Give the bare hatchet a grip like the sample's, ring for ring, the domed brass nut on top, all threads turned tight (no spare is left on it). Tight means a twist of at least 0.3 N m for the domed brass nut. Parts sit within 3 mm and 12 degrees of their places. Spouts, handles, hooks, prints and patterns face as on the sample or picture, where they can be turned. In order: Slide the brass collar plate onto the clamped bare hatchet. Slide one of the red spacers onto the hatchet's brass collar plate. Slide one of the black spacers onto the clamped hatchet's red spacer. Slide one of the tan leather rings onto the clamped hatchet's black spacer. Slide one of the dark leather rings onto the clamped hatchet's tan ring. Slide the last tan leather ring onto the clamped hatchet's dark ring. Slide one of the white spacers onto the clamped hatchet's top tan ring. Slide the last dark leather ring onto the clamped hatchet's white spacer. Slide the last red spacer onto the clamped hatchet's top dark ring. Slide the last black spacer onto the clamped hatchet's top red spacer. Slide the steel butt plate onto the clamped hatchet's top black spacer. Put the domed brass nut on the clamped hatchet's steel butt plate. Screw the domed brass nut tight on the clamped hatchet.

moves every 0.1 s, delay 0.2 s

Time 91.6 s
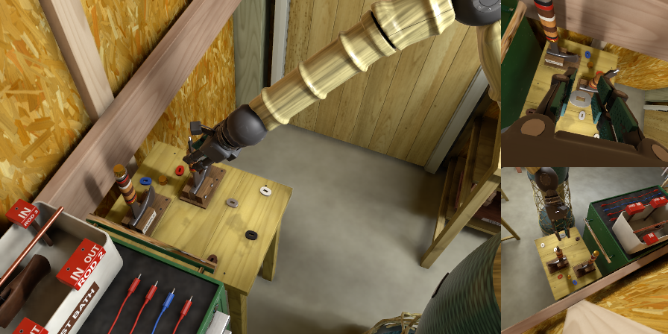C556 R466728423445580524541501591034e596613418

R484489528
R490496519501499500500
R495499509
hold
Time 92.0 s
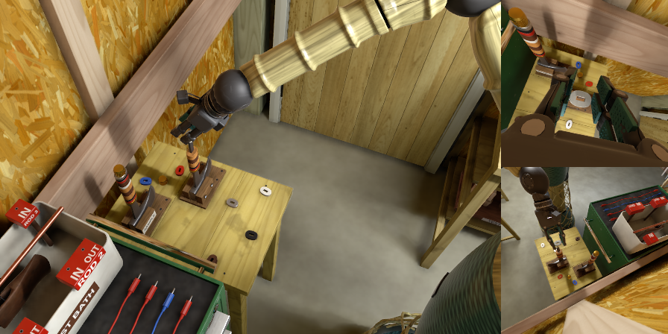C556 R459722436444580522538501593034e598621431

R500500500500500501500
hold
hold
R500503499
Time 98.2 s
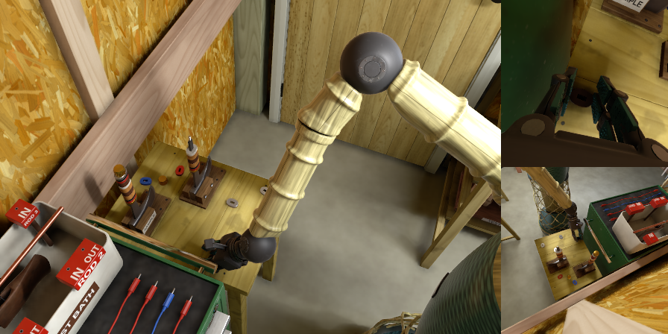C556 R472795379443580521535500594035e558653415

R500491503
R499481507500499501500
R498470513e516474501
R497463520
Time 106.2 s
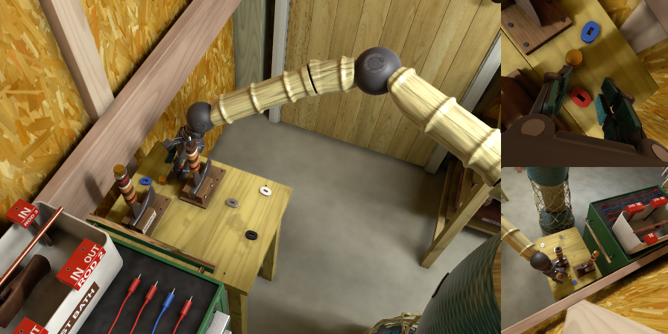C556 R442795456456589490477500597043e579699457

hold
hold
R500500500500500500494
hold
hold
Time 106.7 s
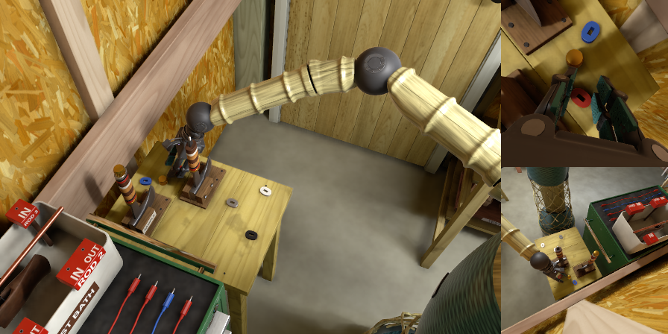C556 R442796456456589490477500597034e579699457

R500491500
R500480500500501500500
R501466500
R502457499500501500500e507470501
R502452499500502500500
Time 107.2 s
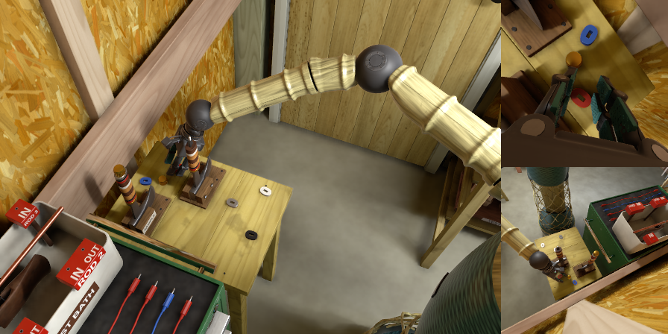C556 R442790456456589490478500598034e580694458

R503450498500503500500
R504449498500503500500
R504449497500503499500
R505450495500504499500
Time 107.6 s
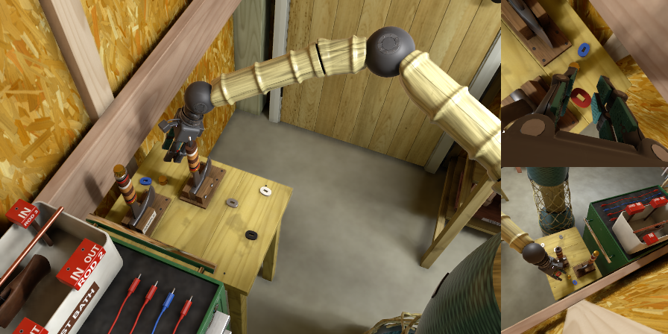C556 R444769455455589492482500598034e584679458

R506451493500504500500
R508451492500504500500e511464494
R509452489500505500500
R511454483500505499500
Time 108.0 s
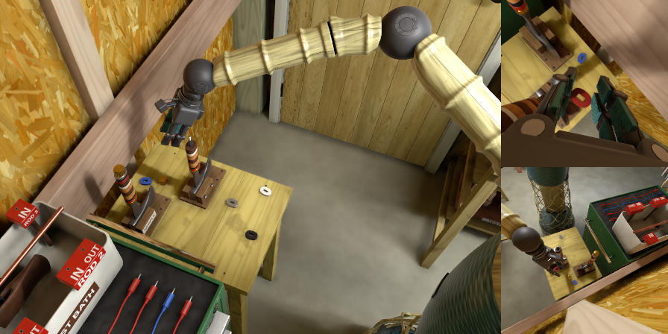C556 R446747453455589494487500599034e589664457

R514458479500504499500
R518466475500504500500
R520477473500504500500
R518488477
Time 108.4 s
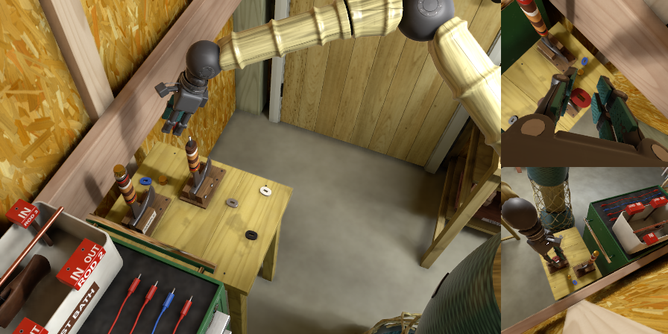C556 R452727445455589498494500600034e596649453

R513496484499502499500
R506500492
hold
R500500499
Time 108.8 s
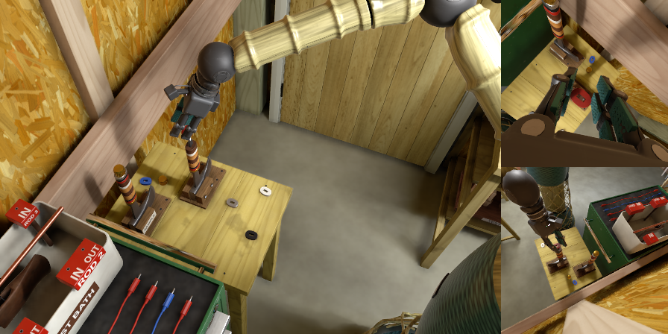C556 R458723436455589499499500600034e600642451

hold
hold
R500502500
R500505500500499500500
R500507499
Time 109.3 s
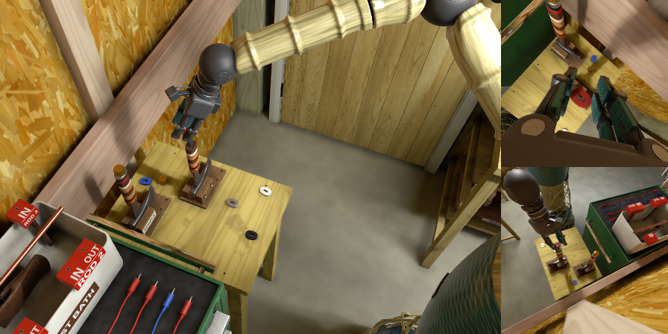C556 R458723436455589499498501600034e600642451

R500508499
R500509499
R500509500
R500509500
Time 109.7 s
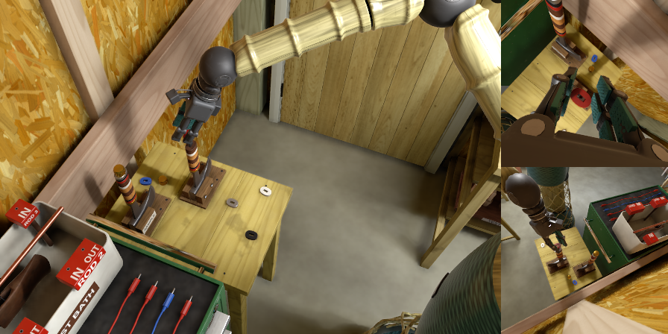C556 R458726436455589498498501600034e599644452

R500510500
R500512500e497501499
R500513500
R500510499
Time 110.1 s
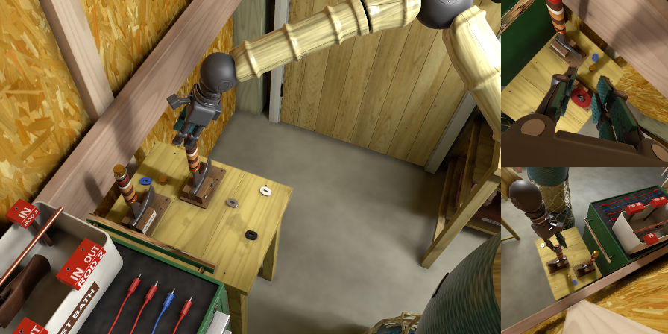C556 R458731436455589498498501600034e598645452

R500506499
R500502500
hold
R500501500
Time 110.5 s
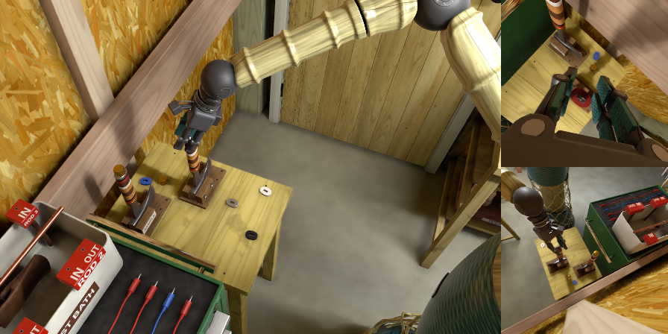C556 R458735436455589498498501600034e597646452

hold
R500501500500500500514
hold
hold
R500499499
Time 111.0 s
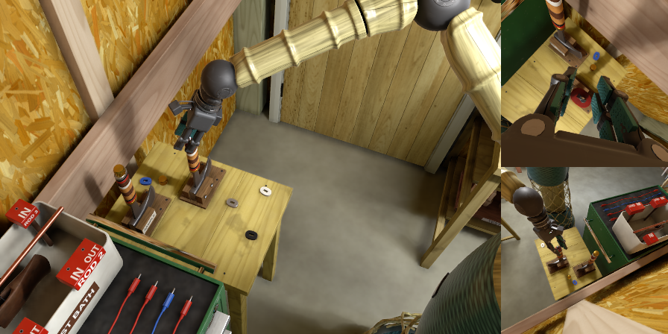C556 R458735436455589498498501600049e597646452

R502500499
R509504500500502501500
R518510500500504502500
R529519498501507502500
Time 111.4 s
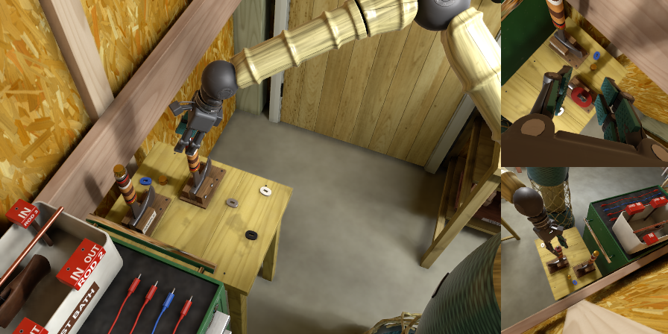C556 R460736436455589499499501600048e598645453

R537527494500509503500
R539532488500510503500e507468480
R537534484501509503492
R528530482501507502500
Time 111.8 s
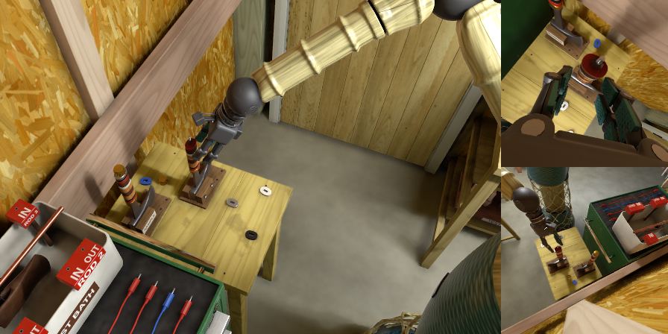C556 R474747433451587505511501599048e604635448

R521526482500505502500
R518525484500505502500e482485469
R517526481501505501500e492507501
R516527478501504501500e501528530
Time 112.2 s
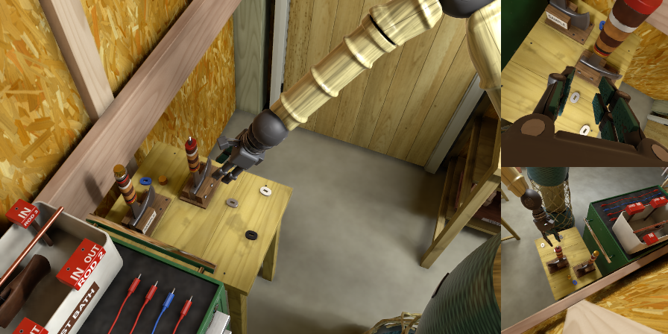C556 R485759425448585510520501598040e596624433

R515529477500504502500e500535534
R515533471500503503500e494539529
R515535465501503503500e488542524
R516536465501503503500e484543519
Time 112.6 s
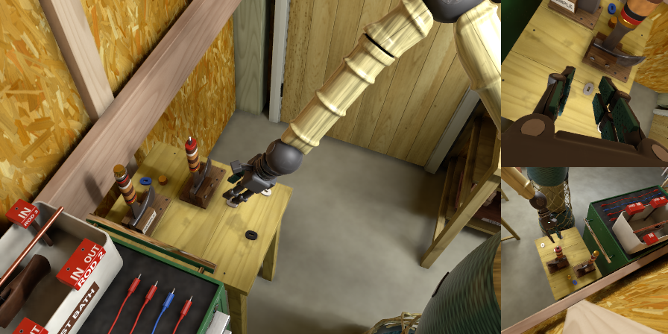C556 R492773415447584514525500597040e595638445

R515534471500503503500e483540514
R512527479500502502500e487531509
R508518485500501502500e491521505
R505508493e496510502
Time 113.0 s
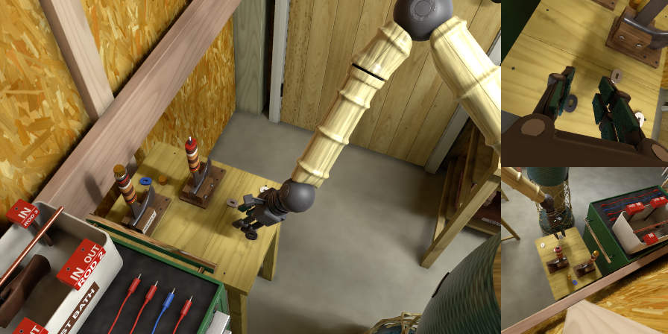C556 R498787402445582517530500595040e589654451

R502502498e499503501
hold
hold
R500506500
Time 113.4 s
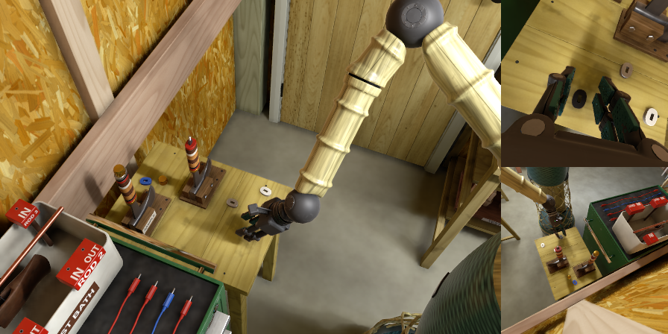C556 R499790400444581517530501595040e588657452

R500511500
R500514500
R500513500
R500508500500501500500
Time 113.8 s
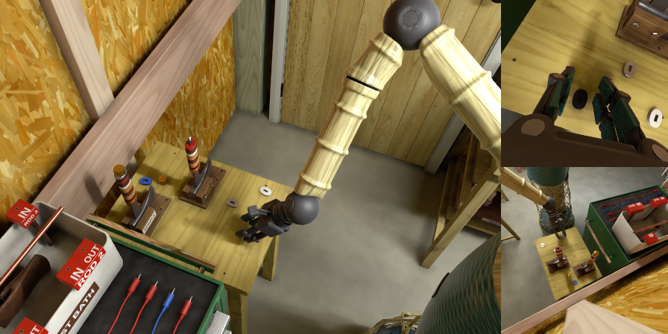C556 R499794400444581517530501595040e586661453

hold
hold
R500500499500500500480
hold
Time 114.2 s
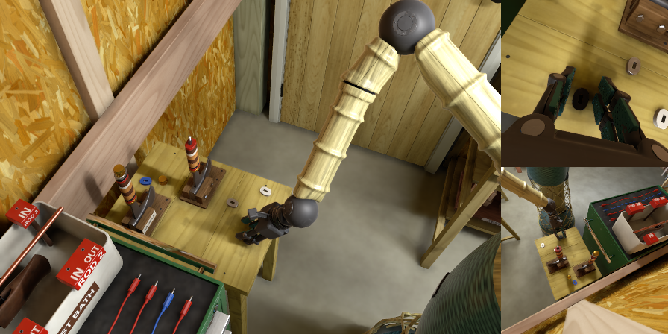C556 R499796400444581518531501595040e585663453

R500500500
hold
hold
R500500500500500500494
hold
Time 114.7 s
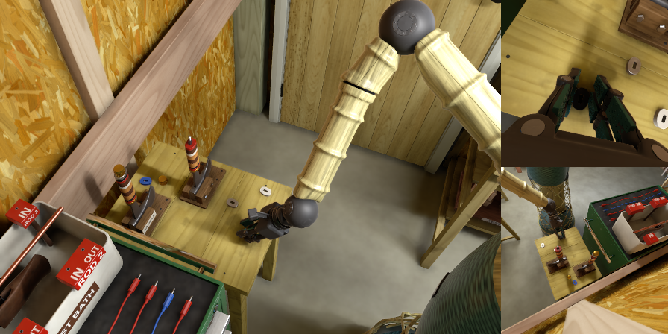C556 R499796400444581518531501595025e585663453

hold
R499491501500497500500
R497480502500494500500
R493470505500490500500
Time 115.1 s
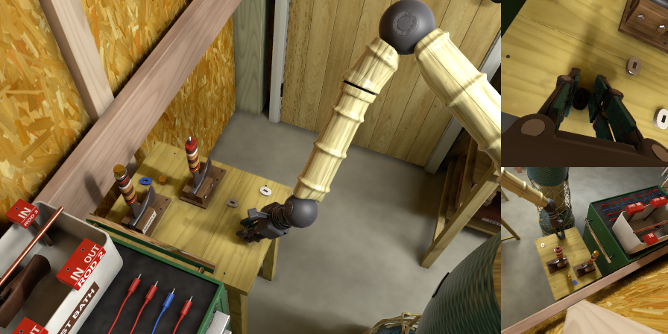C556 R499794400444581517529501596025e586662453

R489465508500485499500
R487463510500483499500
R486464510500482500500e515454479
R486464510500481500500e509452470
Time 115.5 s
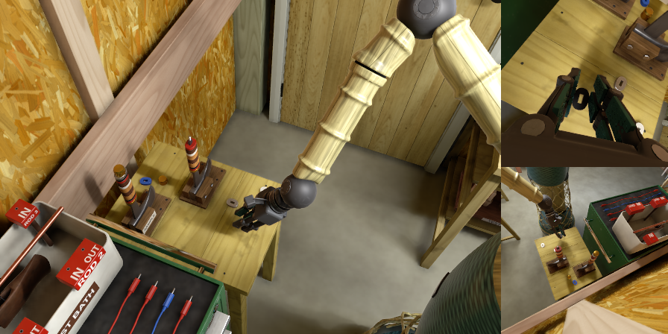C556 R495780404442581505509500600025e594646450

R485465510500481500500e502451459
R484464510500482500500e496452449
R484465510500482499500e492458445
R484464510500482499500e491466448
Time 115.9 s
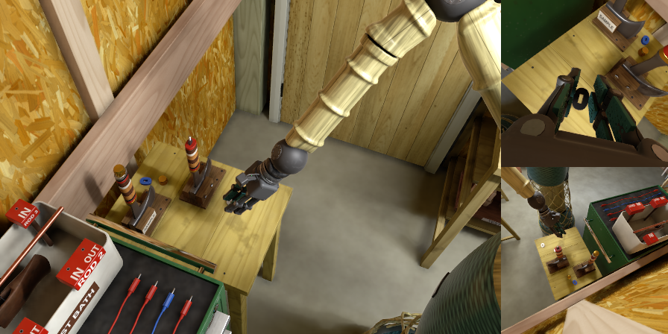C556 R488764408442581488481500598025e595625434

R483464511500482500500e491476457
R482465512500482500500e493486470
R482466512500482500500e494493482
R482467513500481500500e494499490
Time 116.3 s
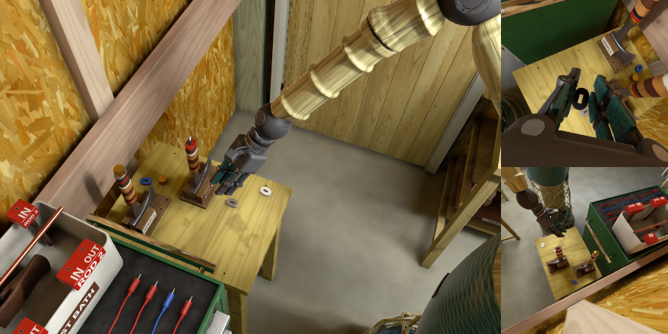C556 R481748413448581473455500589025e592614415

R482468513500481500500e494503497
R481470514499482500500e492508503
R480471516499482501500
R480475518500482501500
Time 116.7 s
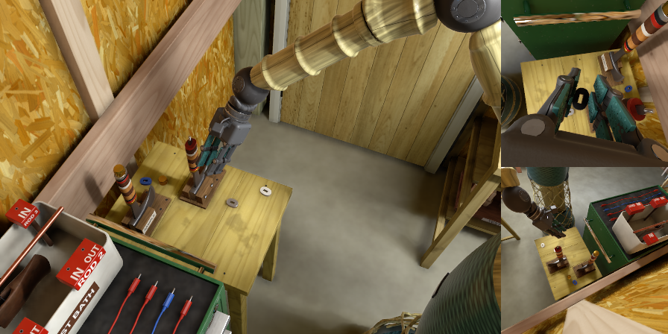C556 R473733419458581460431500573025e589615412

R481479519500482500500
R480483521500482500500
R481489521500484501500
R485495518500488501500
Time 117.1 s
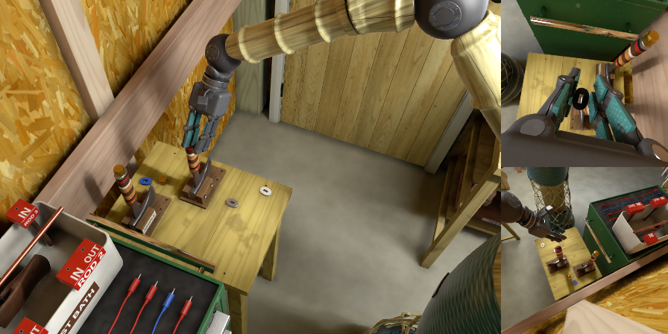C556 R465723428470581450414500551025e582623417

R490498512499492500500
R495500505500496500500
hold
hold
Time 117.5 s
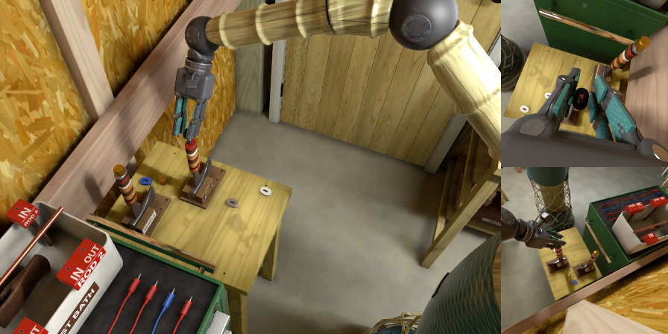C556 R460722434477581446408500538025e577632421

R501499500
hold
R500500500
R500501499
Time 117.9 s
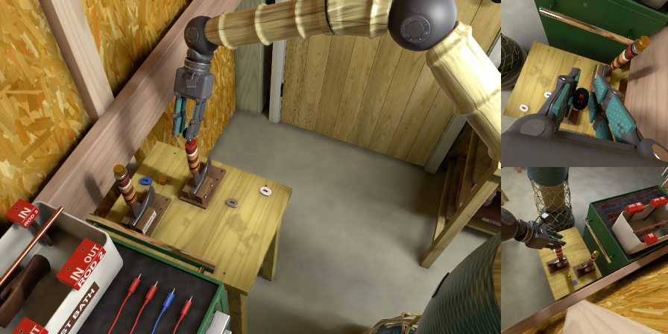C556 R461722434477581446408499539025e577632421

R500504499
R500506499
R500508500
R500508500
R500509500
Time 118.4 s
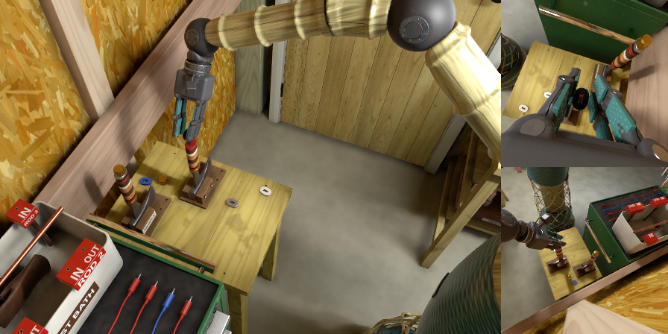C556 R461724433477581446408499539025e576633422

R500509500
R500509500
R500509500
R500509499
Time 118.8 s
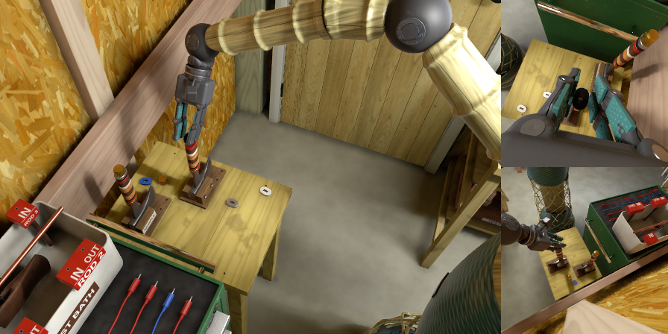C556 R461728434477581446408499539025e576634422

R500507499
R500505500
R500503500
hold
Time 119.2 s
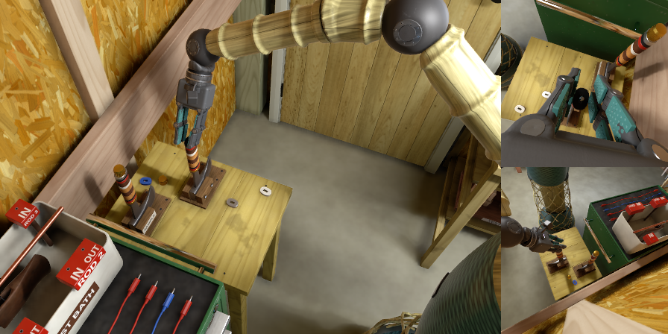C556 R461731433477581446408499539025e575636423

hold
R500501500500500500514
hold
hold
hold
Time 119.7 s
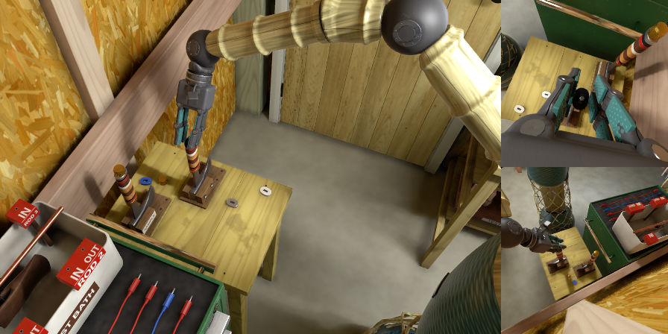C556 R461732434477581446408499539029e575636423

R503499504500501500500
R506500512500502500500
R510503519500506500500
R513507522500511500500
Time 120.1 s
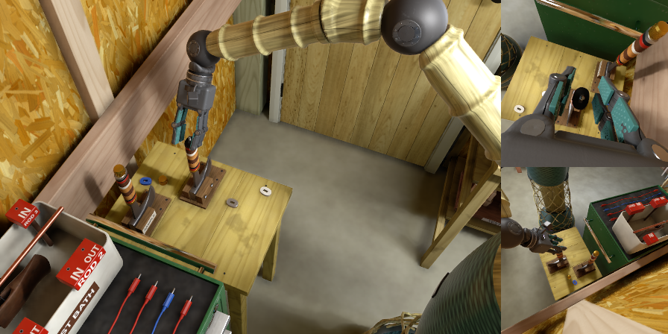C556 R461732435476581446408499539039e576636424

R514509519500515500500
R514513514500517500500
R513515509500518500500
R512517505500519500500
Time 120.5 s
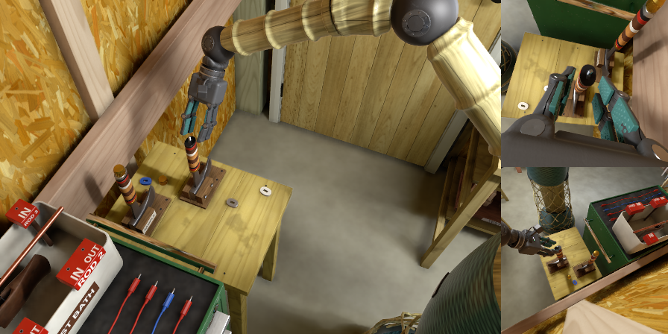C556 R467736443467581451417500555039e582631427

R511518502500519500500
R511518499500518500500
R511520497500518500500
R510521495500519500500
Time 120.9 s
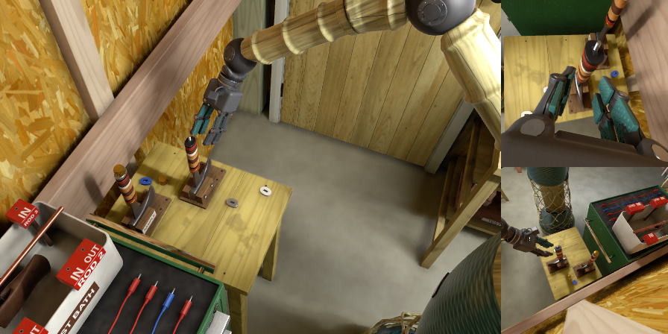C556 R472743445454580462436500577039e587627427

R510521493500519500500
R510522491500519500500
R509523490500518500500
R509524488500518500500
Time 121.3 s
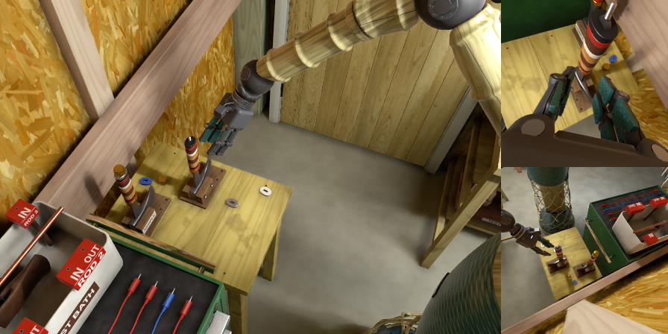C556 R476753443445580476460501592039e590624427

R509525487501519500500
R508526486501519501500
R508526485500518501500
R508528486500518500500
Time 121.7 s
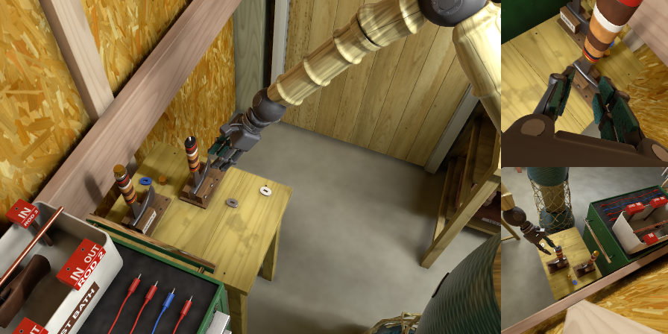C556 R480764438440580493488500599039e593629435

R507528486500519500500
R506528485500519500500
R506527488500518501500
R505527489500517501500
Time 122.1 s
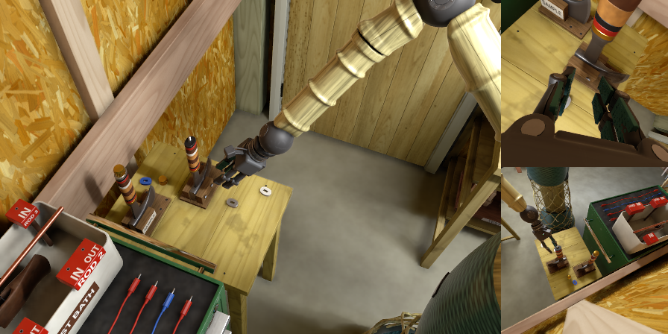C556 R483776432441580509517501599039e595645450

R504523492500515501500e486526504
R502517494501511500500e487517499
R501509496501506500500e492510499
R501504499e497504500
